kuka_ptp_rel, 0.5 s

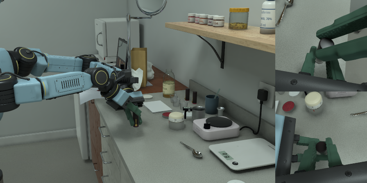R joints 89 -22 -90 47 -102 45 -165, 519 303 114, 37 61 -70, 85 -52 0, 21. L joints 49 73 -53 108 89 -38 -13, 518 304 70, 62 -51 -60, -63 -77 0, 20. Torso joints 227. Camera 1072 -651 517, -47 83 -29, 87 49 -2

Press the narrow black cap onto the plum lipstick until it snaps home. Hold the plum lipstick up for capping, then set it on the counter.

R: PTP_REL {A1 1.48, A2 -0.08, A3 1.04, A4 -0.14, A5 0.96, A6 1.25, A7 -0.42}
R: GRIP(1.2)
L: GRIP(0.0)
